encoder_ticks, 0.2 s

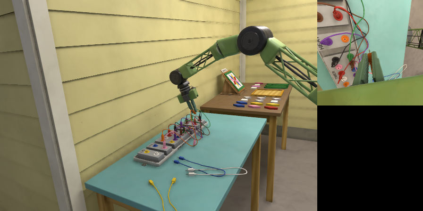R joints 8 46 71 -9 81 -104, 933 -160 980, -33 -10 -94, -93 -13 34, 11. Torso joints 554. Base. Camera 357 1053 1400, 55 -80 -26, -83 -55 -8
2140,2575,2856,1950,2970,867,11,554,0,0,2048

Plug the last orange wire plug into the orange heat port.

2191,2614,2769,2096,3013,675,0,554,0,0,2048
